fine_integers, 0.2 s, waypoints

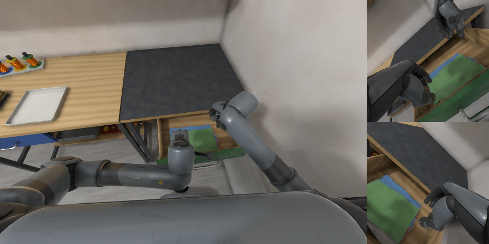R 468 -174 844, -11 -2 -99, 98 19 -12, 37, tips 16 20 124, 26 73 125, 6 73 125, -13 40 67. L 362 -15 822, 4 0 -100, -100 -6 -4, 28, tips 17 -25 124, 26 -69 125, 6 -68 125, -13 -40 67. Base. Head -3 57. Camera 120 -3 1390, 54 -3 -84, -5 -100 0
46762,-17434,84393,-19516,-23634,1414,3697,1628,1991,12354,2592,7333,12505,560,7343,12485,-1311,4031,6663,36154,-1497,82205,-22633,21399,-459,2754,1685,-2478,12353,2554,-6916,12469,560,-6849,12509,-1309,-4014,6682,0,0,0,-506,10000

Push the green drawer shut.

47413,-17422,85719,-19637,-23776,1235,4445,1685,1652,12354,2631,7608,12504,560,7606,12484,-1332,3980,6696,33910,-3181,81941,-22186,20782,-1532,2736,1702,-2534,12357,2545,-6922,12467,560,-6770,12502,-1327,-4067,6659,12,0,1,-504,9998
